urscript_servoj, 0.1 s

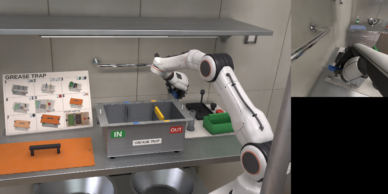R joints 9 46 65 -74 69 122, 838 -292 152, 53 -23 -82, -37 -93 2, 8, tips 21 50 177, 30 79 178, 6 79 178, -18 78 173, -39 78 156. Torso joints 518. Base. Camera -352 786 761, 74 -55 -38, -58 -81 5
servoj([0.1532, 0.8107, 1.1278, -1.2932, 1.1970, 2.1288])
rq_move(240)
set_thumb([0.021, 0.050, 0.177])
set_index([0.030, 0.079, 0.178])
set_middle([0.006, 0.079, 0.178])
set_ring([-0.018, 0.078, 0.173])
set_little([-0.039, 0.078, 0.156])
set_torso([0.518])
set_base([0.000, 0.000, 0.0000])

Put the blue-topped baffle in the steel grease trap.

servoj([0.1531, 0.8039, 1.1189, -1.2883, 1.2093, 2.1111])
rq_move(255)
set_thumb([0.024, 0.079, 0.166])
set_index([0.029, 0.067, 0.173])
set_middle([0.007, 0.071, 0.174])
set_ring([-0.017, 0.073, 0.171])
set_little([-0.039, 0.075, 0.155])
set_base([0.000, 0.000, 0.0001])
